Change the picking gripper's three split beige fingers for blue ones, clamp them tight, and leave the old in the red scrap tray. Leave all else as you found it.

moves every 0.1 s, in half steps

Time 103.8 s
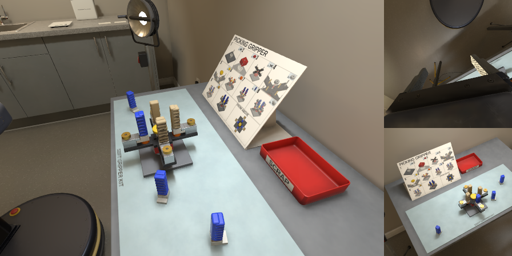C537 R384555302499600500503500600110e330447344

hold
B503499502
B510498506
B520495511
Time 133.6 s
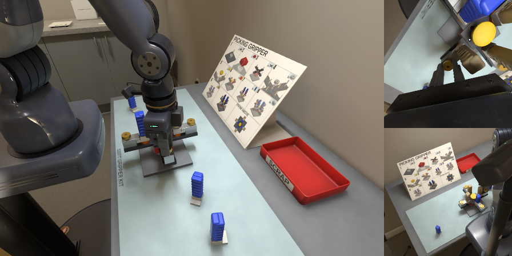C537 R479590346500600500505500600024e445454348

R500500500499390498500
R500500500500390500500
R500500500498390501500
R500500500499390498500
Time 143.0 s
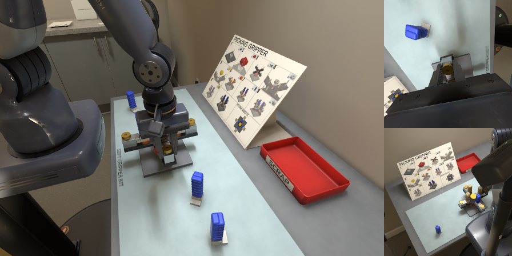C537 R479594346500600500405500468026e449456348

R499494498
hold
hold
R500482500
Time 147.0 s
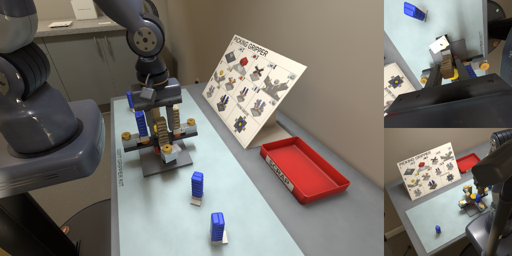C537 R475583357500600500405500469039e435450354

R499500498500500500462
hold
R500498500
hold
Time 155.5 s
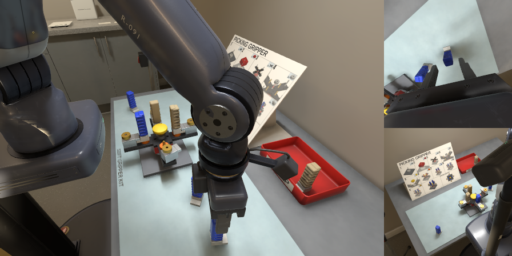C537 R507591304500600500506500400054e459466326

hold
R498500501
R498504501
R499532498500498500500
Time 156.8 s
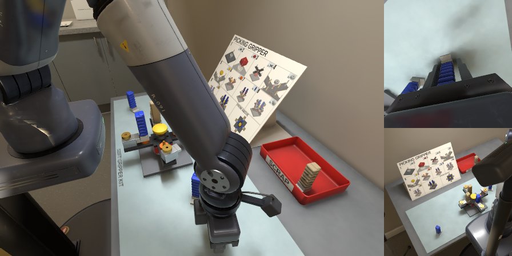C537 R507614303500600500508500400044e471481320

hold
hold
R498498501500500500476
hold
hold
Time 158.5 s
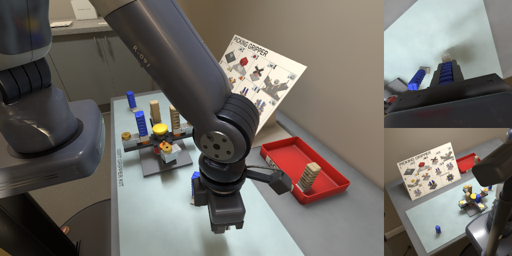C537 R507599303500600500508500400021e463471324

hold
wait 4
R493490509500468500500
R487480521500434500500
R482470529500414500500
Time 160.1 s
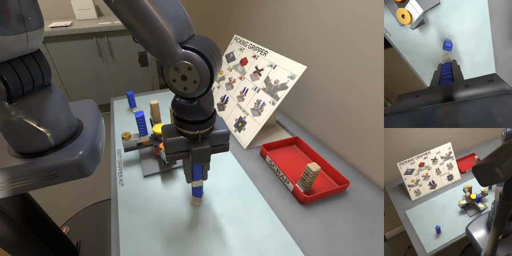C537 R497586320500600500598500520021e450458337

R474482541500396500500
R476482540501396502500
R474482541501394502500
R476482540500396500500
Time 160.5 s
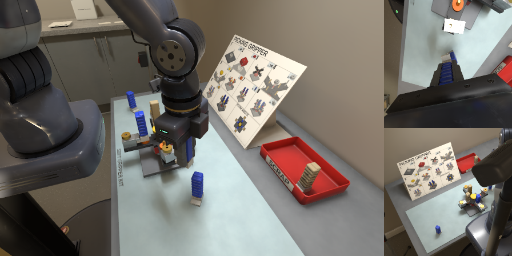C537 R491582330500600500545500589021e444454342

R476482540500396500500
R474482541500398500500
R476482540500398500500
R476482540500396500500
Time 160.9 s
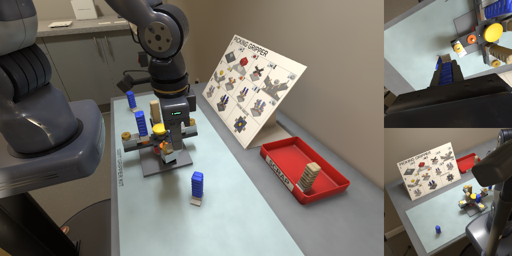C537 R486578340500600500469500595021e436450347

R474482541500394500500
R475482539500396500500
R476482540501396502500
R476482540501396502500
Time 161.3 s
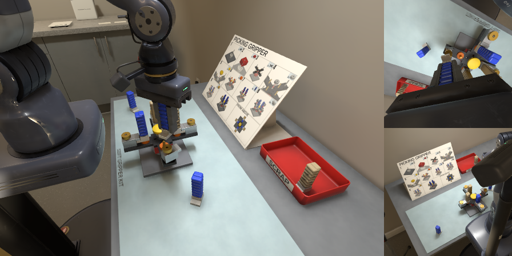C537 R480574349500600500410500544021e429448350

R476484540500398500500
R478496535502408499500
R482514529502422499500
R488540518500452500500
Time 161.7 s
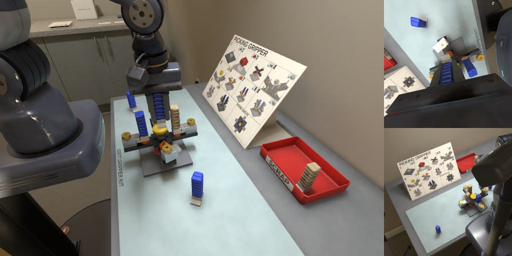C537 R476574357500600500403500476021e425447352

R496560506500482500500
R500560500
R499544498
R497524499
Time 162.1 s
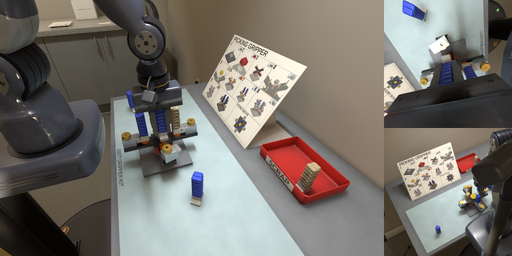C537 R475585357500600500405500468021e438451354

hold
hold
hold
hold
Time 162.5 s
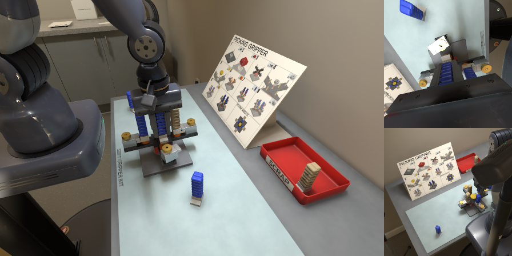C537 R475586358500600500405500468021e439451354

R502508499
R502514499
R502514499
R500512500
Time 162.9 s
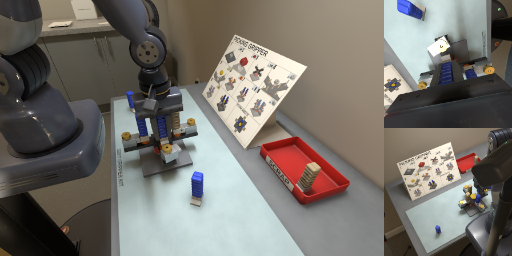C537 R475589358500600500405500468021e442452354

R500510500
R500508500
hold
R500504500
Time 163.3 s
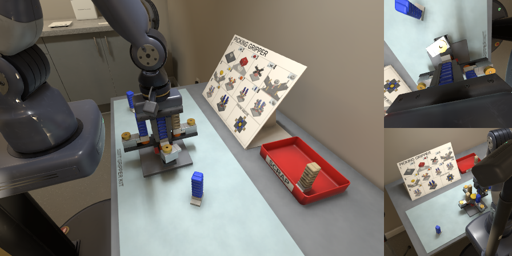C537 R475590358500600500405500468022e443453355

hold
hold
R499506498
R499510498
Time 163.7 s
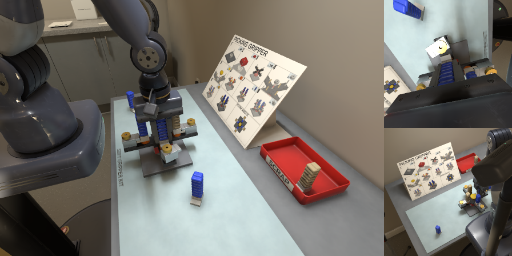C537 R475592357500600500405500468025e444454355

R499512498500500500505
R500512500
hold
hold
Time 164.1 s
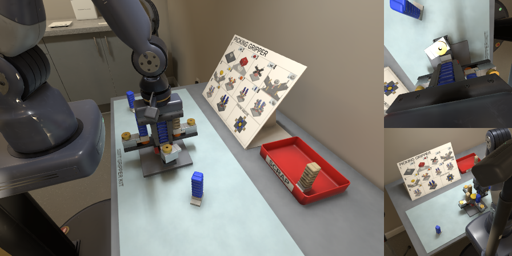C537 R475593357500600500405500468026e447455355

hold
hold
R500500500
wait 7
R500500500500500500512
hold
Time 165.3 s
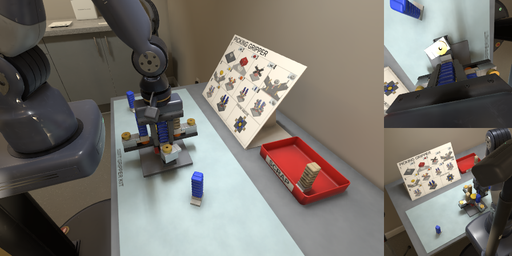C537 R475593358500600500405500468035e447455355

hold
hold
R499494498
R499476498
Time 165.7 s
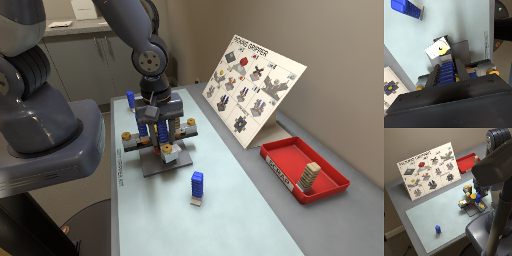C537 R475592357500600500405500468038e446455355

R500460494
R506464478
R512476460500502500496
R515488453500516500500
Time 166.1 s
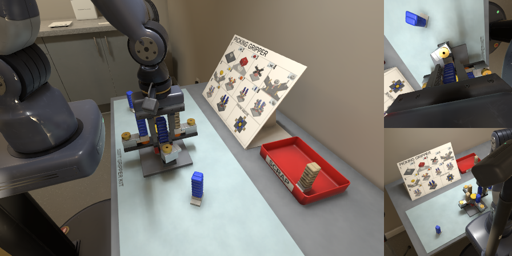C537 R476586353500600500405500469034e439451352

R516496456500536500500
R511502469500564500500
R505502485500586500500
R501502493500596500500
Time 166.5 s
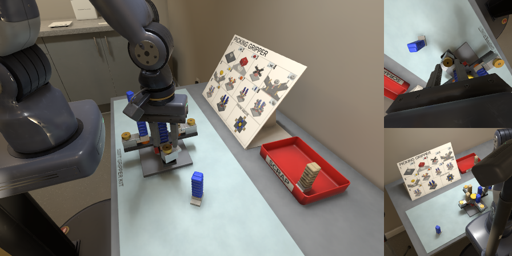C537 R479586346500600501401500513034e440452349

R499502498500598500500
R500504500500596500500
R500506500501588502500
R500516500501560502500
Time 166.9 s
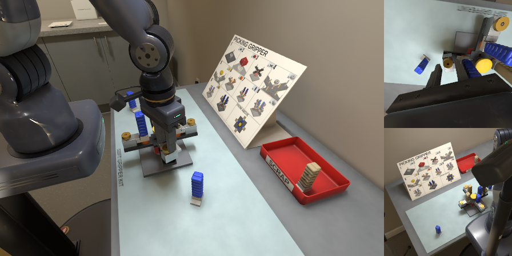C537 R479587346500600500438499579034e441452349

R500526500500530500500
R500530500500510500500
R497526499
R497516499
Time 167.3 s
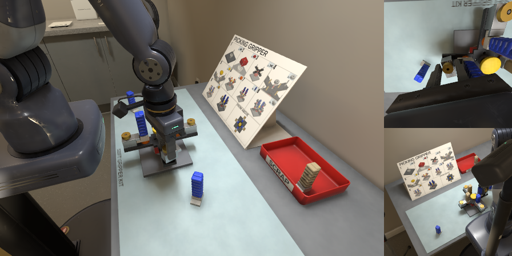C537 R479593346499600500445499583034e448455348

hold
hold
R500498500500500500466
hold
hold
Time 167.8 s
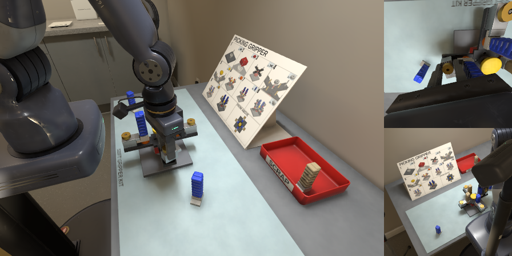C537 R479593346500600500445499583026e448456348

hold
hold
hold
R499496498
hold
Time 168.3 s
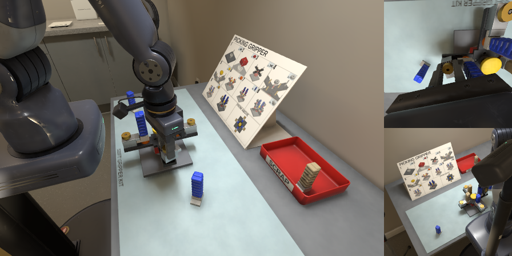C537 R479593346500600500445499583026e448456348

hold
R500496500499498498500
R500488500499486498500
R498480501500470500500
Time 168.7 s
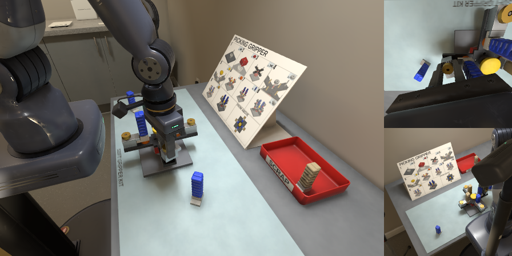C537 R479592346500600500441500581026e447455348

R499480498500442500500
R501484497500414500500
R499490498500404500500
R500496500500402500500
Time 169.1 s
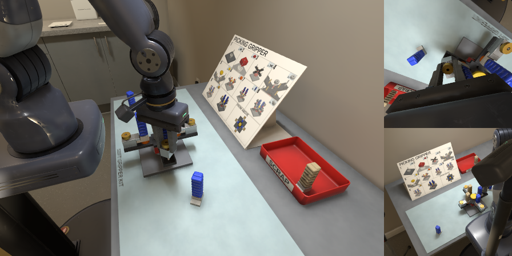C537 R479589346500600500407500536026e443453348

R500498500500402500500
R500500500499408498500
R498506501499436498500
R498514501500466500500
